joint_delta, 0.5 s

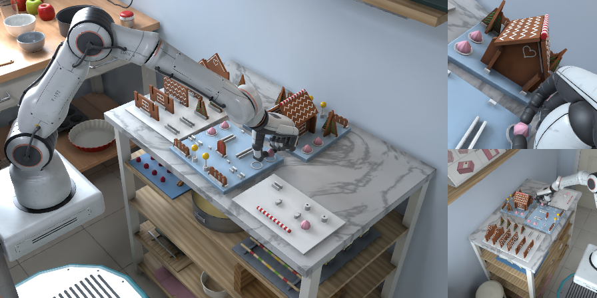R joints 37 27 99 40 33 -81, 647 -315 29, 4 -1 -100, 100 -4 4, 8, tips 25 44 155, 25 86 157, 9 62 96, -14 59 85, -30 57 77. Torso joints 466. Base. Camera -324 -1167 1031, 54 59 -61, 74 -67 1

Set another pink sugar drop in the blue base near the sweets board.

R501509502518493484492t500503499i500496498m500500500r500500500l500500500 B500500500
